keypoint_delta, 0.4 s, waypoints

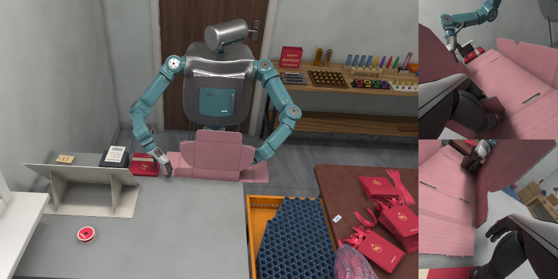R -170 1223 1203, -1 100 1, 81 2 -58, 65, tips 15 7 124, 21 87 125, 4 87 125. L 193 1243 1246, -6 98 20, 100 6 1, 0, tips 20 -31 124, 20 -44 123, 4 -44 123. Base. Camera 2041, 3 64 77, 100 -5 0

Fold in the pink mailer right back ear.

R531504507512506491511495491t500500500i500501500m500500500 L501515500500499503500499503t497487496i500507497m500502500 B500500500
